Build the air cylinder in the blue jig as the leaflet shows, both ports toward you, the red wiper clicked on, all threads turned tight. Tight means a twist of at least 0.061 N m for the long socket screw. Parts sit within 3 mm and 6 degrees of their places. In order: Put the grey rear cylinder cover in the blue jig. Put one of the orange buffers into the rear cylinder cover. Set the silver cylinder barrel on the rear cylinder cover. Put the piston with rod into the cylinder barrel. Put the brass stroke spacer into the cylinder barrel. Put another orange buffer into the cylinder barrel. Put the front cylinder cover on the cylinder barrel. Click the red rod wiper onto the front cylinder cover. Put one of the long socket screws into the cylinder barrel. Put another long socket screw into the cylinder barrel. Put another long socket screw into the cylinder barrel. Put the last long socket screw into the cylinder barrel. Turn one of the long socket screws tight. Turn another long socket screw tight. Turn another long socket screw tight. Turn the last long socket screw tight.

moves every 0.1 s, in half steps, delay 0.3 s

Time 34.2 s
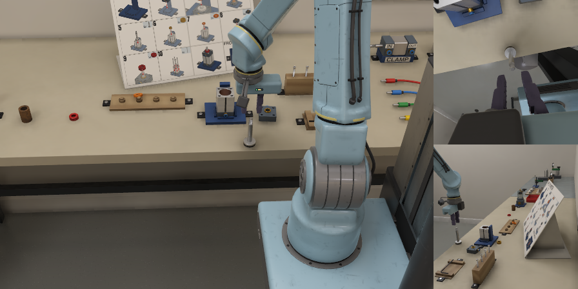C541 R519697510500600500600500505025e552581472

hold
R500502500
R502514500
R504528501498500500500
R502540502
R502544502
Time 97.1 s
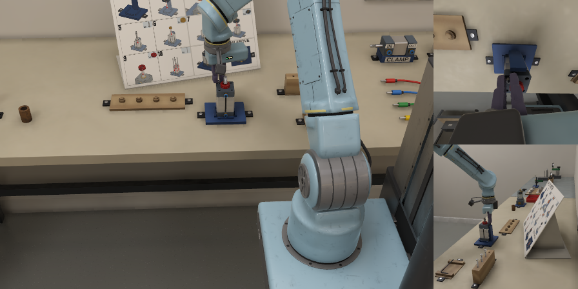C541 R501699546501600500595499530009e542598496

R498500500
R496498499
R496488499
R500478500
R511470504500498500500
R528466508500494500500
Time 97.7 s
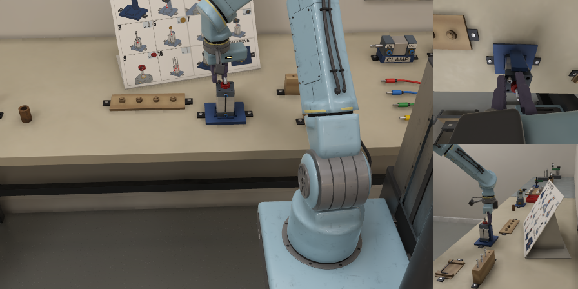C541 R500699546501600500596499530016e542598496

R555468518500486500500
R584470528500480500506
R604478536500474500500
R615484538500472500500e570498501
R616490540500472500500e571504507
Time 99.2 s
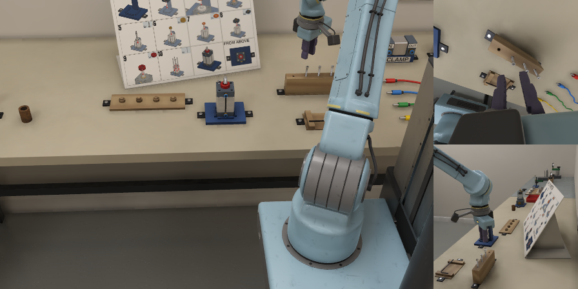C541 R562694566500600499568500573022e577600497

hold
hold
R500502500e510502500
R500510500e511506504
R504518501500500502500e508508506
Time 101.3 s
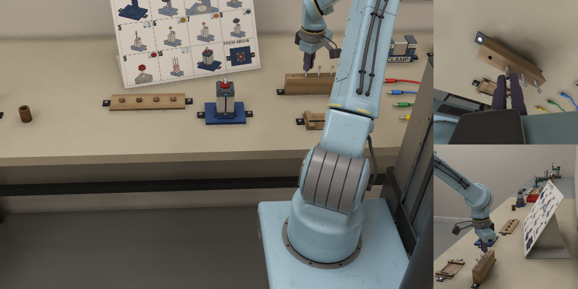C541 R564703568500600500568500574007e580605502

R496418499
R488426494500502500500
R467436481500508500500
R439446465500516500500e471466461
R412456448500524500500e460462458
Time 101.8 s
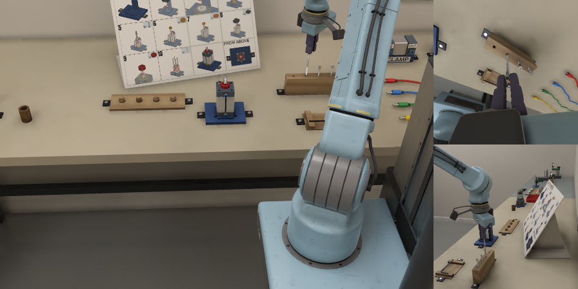C541 R564686567500600500568500573007e577598494

R399468441500528500500e450462458
R389476437500530500500e446466461
R389484435498530500500
R391490434498530500500
R394498438500530500500
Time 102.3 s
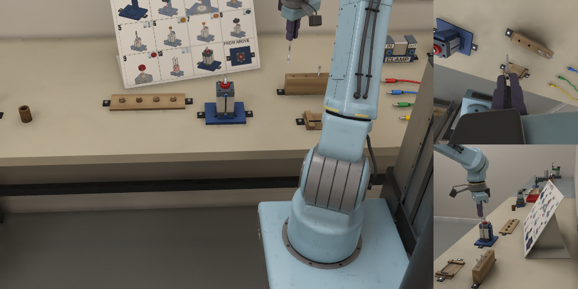C541 R546673557500600501579499561007e568589485

R410506448500524500500
R430510460500520502500
R453520472500514502500
R469526482498508500500
R484526493498504500500
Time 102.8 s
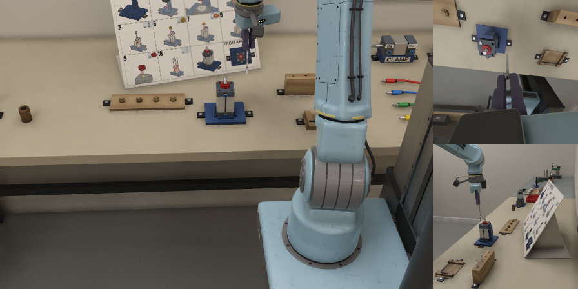C541 R516672540501600500593499536007e553584477

R496524499
R500514498
hold
hold
hold
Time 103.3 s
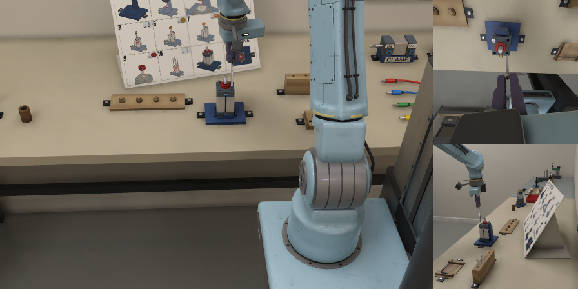C541 R510678536500600500595500530007e550585479

R502502502
R502506502
R502508502
R500508500
R500508500
R500508500
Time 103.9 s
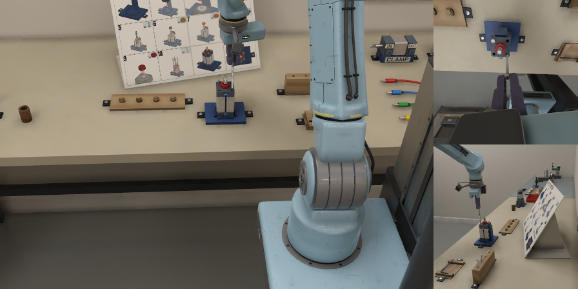C541 R510679536500600500595500531007e550585479

R500508500
R500510500
R500510500
R500510500
R500510500
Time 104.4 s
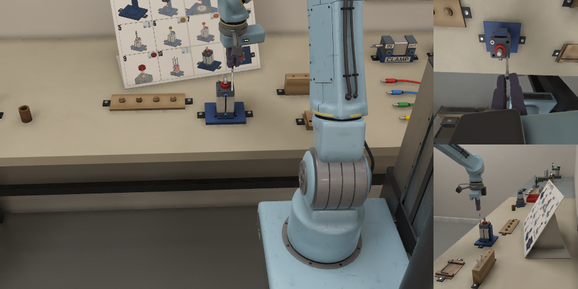C541 R510681536500600500595500531007e550586480

R500512500
R500512500
R500512500
R500510500
R500512500
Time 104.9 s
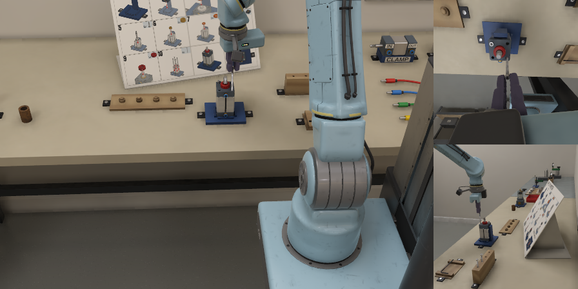C541 R510685536500600500595500530007e550587482

R500512500
R500512500
R500510500
R500510500
R500512500
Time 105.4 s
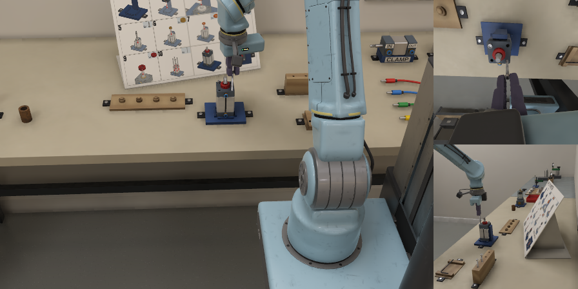C541 R510688536500600500595500531007e549588483

R500512500
R500510500
R500510500
R500512500
R500512500
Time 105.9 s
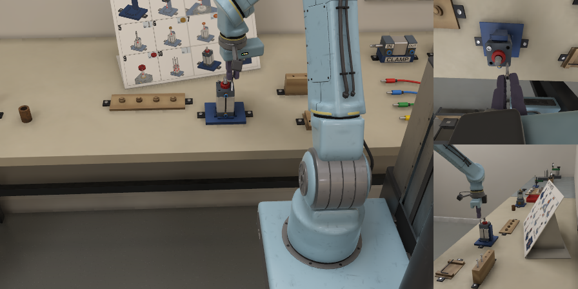C541 R510691536500600500595500531007e549589485

R500512500
R500510500
R500510500
R500512500
R500512500
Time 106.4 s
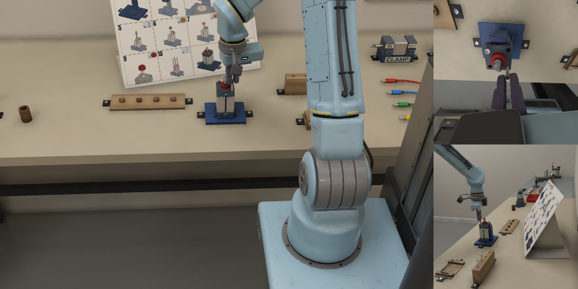C541 R510694536500600500595500530007e548590487

R500510500
R500510500
R500512500
R500512500
R500508500
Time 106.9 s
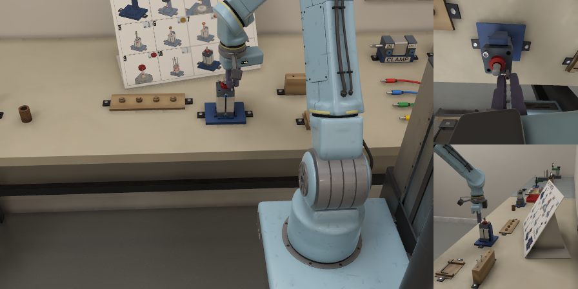C541 R510697536500600500595500531007e548591488

R500506500
R500506500
R500506500
R500506500
hold
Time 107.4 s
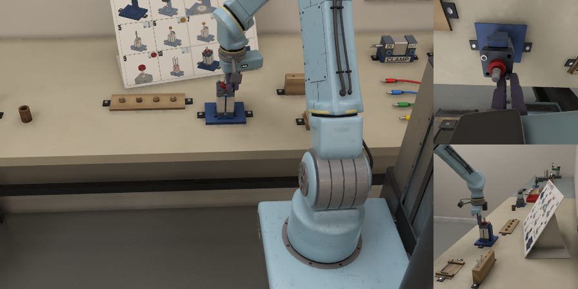C541 R510699536500600500595500531007e547592490

R500500500
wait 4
R500500500500500500510
R500500500500500500508
hold
hold
hold
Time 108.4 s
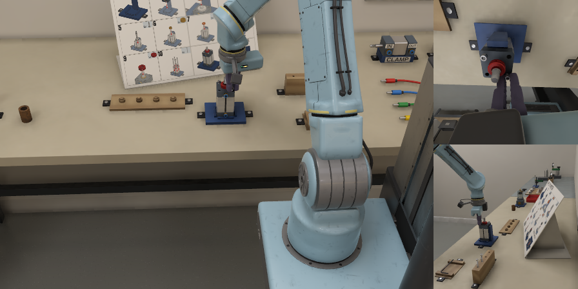C541 R510699536500600500595500531013e547592489

R498498500
R496494499
R498484500
R505476503
R528466514500498500500
R551462525500496500500
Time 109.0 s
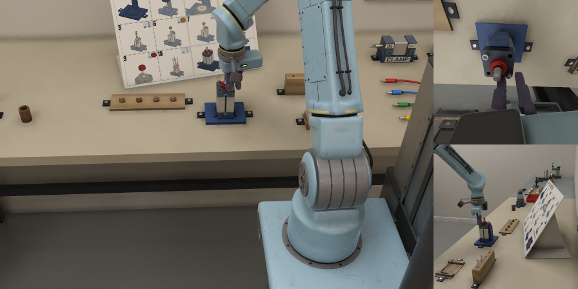C541 R510698536500600500595500531015e547591489

R575466541500494500500
R594472553500492500506
R608480560500492500500
R612486559500492500500e559514517
R610494559500490500500
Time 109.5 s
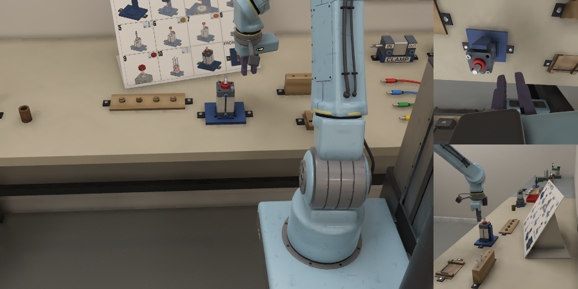C541 R525689545500600500594500535016e556589486

R612500561500490500500
R603508557500492500500
R598514554500492498500
R584522547500494498500
R565528535500496500500
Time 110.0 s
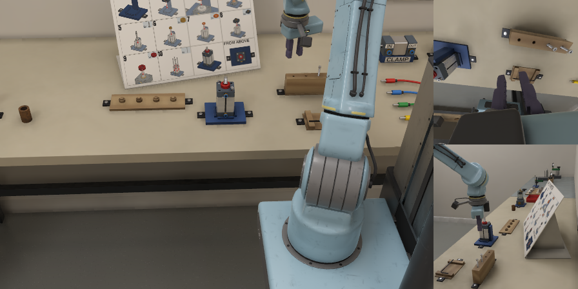C541 R555688561499600500590501543021e571595492

R540534522e530528522
R521536512502498500500
R507530505
R500522500
R498512500
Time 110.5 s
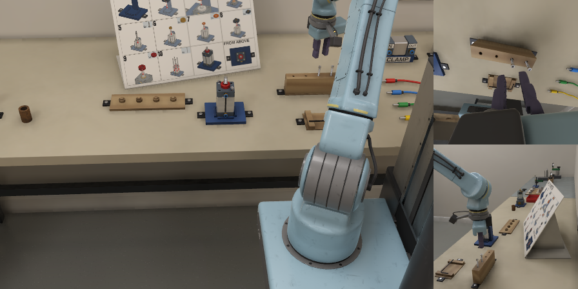C541 R571695569500600499589500546021e578602498

hold
R500500500
hold
R500502500
R500508500
R502518500
R502522502498500500500
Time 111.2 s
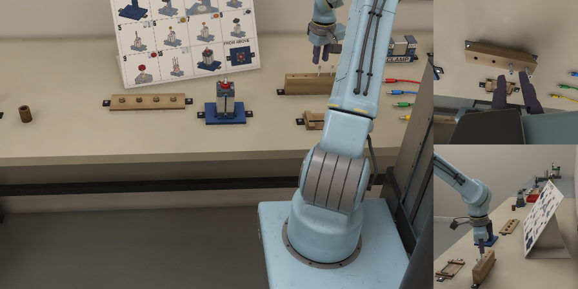C541 R571699569500600500589500546021e579604500

R502520502498500500490
R502512502
R505502503
R505498503
R502500502500500500489
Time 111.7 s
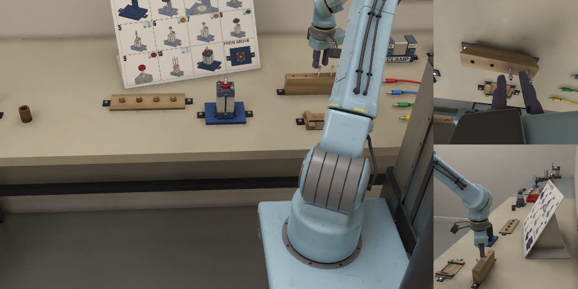C541 R571703569500600499589501546021e580606502

hold
hold
hold
hold
hold
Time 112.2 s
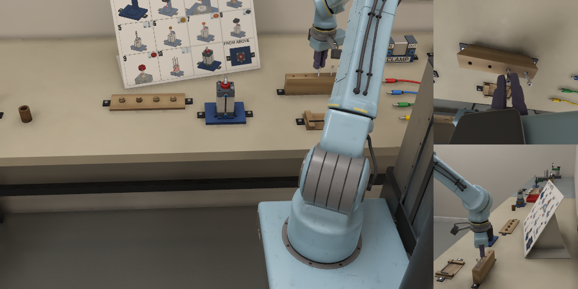C541 R572703570500600499589501547007e580606503

R500484500
R500466500
R500438498
R500422498
R498420498500502500500
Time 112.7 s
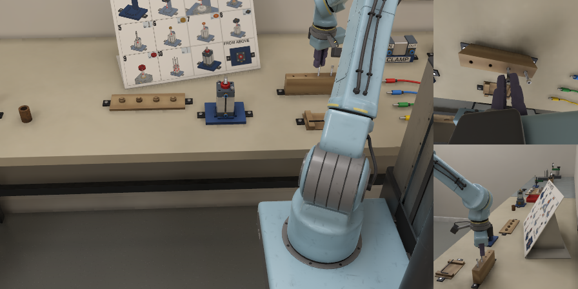C541 R572700570500600499589500547007e580605501

R489434496500504500500
R462446486500512500500e480474476
R433452474500520500500e467470473
R404460464500530498500e450466470
R386464458500538498500
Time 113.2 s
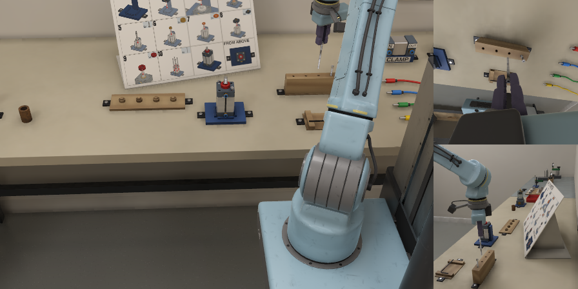C541 R568681568500600500591500542007e576597494

R377470454500540500500
R372476451498540502500
R373484453498540500500
R377490454500540500500
R395500462500534500500e457496489
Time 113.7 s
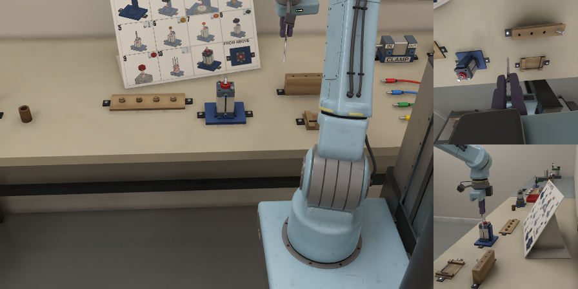C541 R541672558501600500599499514007e563590487

R415510468500528502500
R440524479500520502500
R462532486500512500500
R485532495
R496526499
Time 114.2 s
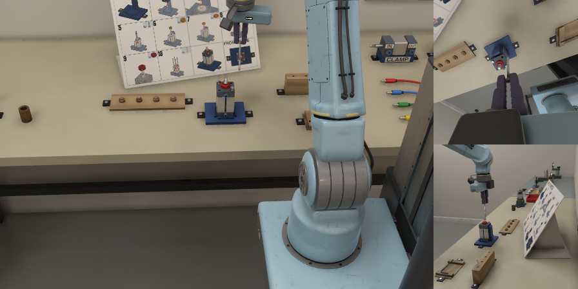C541 R513672548500600500598500482007e549587482

R500512500
R502504500
hold
hold
hold
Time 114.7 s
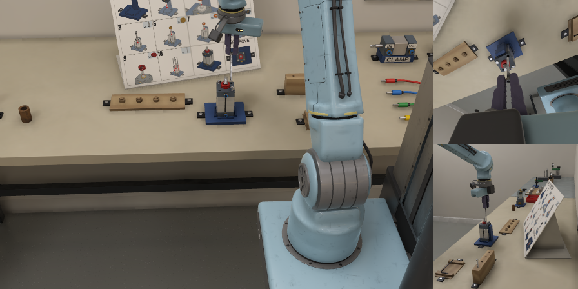C541 R509678547500600500598499478007e546589484

R500504500
R500508502
R500510502
R500508500
R500508498
R500508500
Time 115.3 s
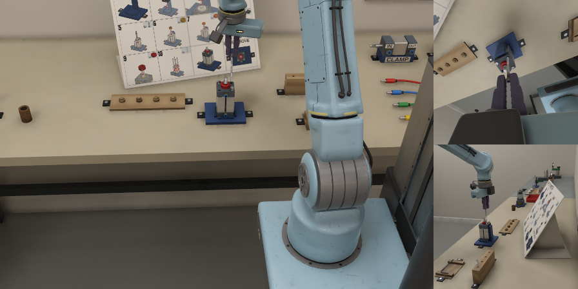C541 R510679547500600500598500479007e546589485

R500508500
R500510500
R500512500
R500512500
R500510500
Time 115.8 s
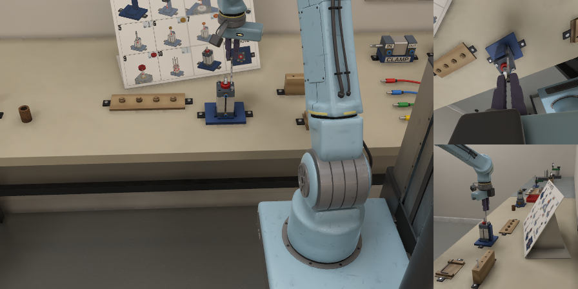C541 R510682547500600500598499479007e546590486

R500510500
R500512500
R500512500
R500510500
R500510500
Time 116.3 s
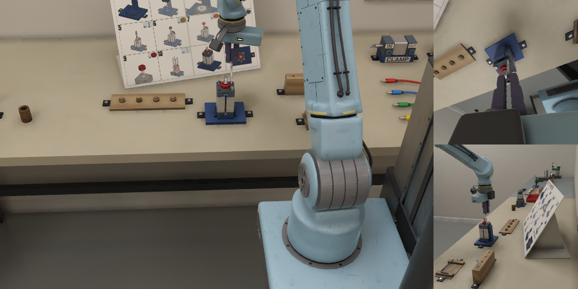C541 R510685547500600500598500479007e545590487

R500512500
R500512500
R500512500
R500510500
R500510500
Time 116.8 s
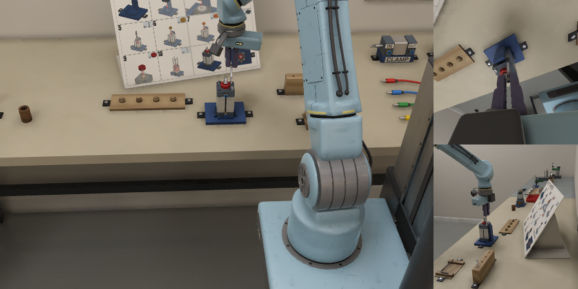C541 R510688547500600500598499479007e545591488

R500510500
R500512500
R500512500
R500512500
R500510500
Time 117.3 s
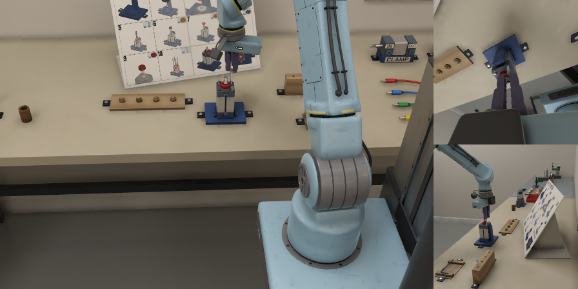C541 R510691547500600500598500478007e544592490

R500512500
R500512500
R500510500
R500510500
R500512500
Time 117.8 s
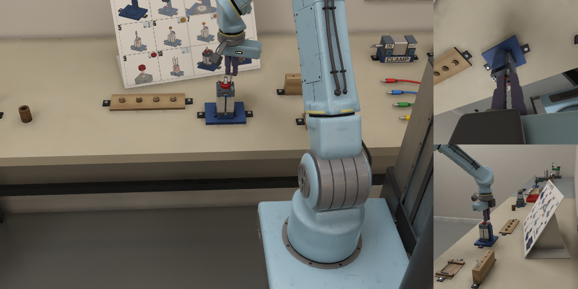C541 R510695547500600500598499479007e544594491

R500512500
R500510500
R500510502
R500510502
R500508500
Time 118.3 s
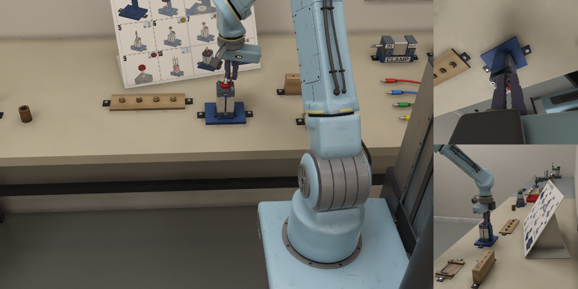C541 R510697547500600500598500479007e543595493

R500506500
R500506500
R500506500
R498508500
hold
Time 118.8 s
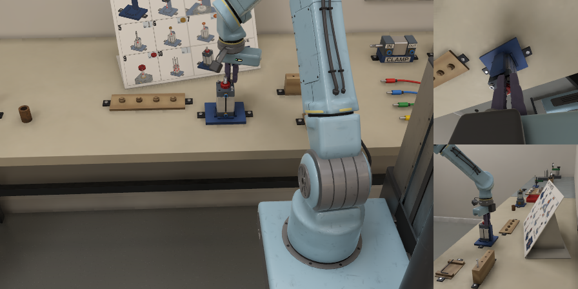C541 R510699547500600500598499479007e543596494

R500500500
hold
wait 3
R498500500500500500510
R498500500500500500509
R500500500
